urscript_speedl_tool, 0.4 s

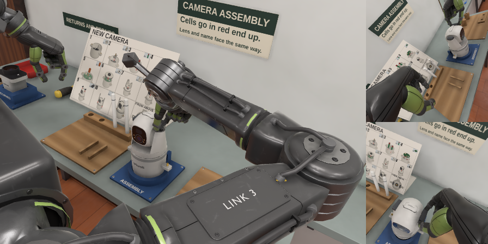R -22 417 619, -27 95 17, 53 0 85, 15, tips 16 25 125, 15 66 126, 7 44 66, -10 42 59, -22 40 54. L -336 372 748, -1 100 0, -93 0 -37, 15, tips 15 -26 124, 15 -68 126, 6 -43 74, -10 -40 66, -21 -39 60. Base. Camera 608, 4 55 83, 100 -7 0

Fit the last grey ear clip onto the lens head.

speedl(in_tool([-0.006, 0.000, 0.015, 0.00, 0.00, 0.00]), a=5) # right
rq_move(255) # right
set_thumb([0.000, 0.000, 0.000]) # right
set_index([0.000, 0.000, 0.000]) # right
set_middle([0.000, 0.000, 0.000]) # right
set_ring([0.000, 0.000, 0.000]) # right
set_little([0.000, 0.000, 0.000]) # right
speedl(in_tool([0.000, 0.000, 0.000, 0.00, 0.00, 0.00]), a=5) # left
rq_move(214) # left
set_thumb([0.000, 0.000, 0.000]) # left
set_index([0.000, 0.000, 0.000]) # left
set_middle([0.000, 0.000, 0.000]) # left
set_ring([0.000, 0.000, 0.000]) # left
set_little([0.000, 0.000, 0.000]) # left
set_base([0.000, 0.000, 0.000])
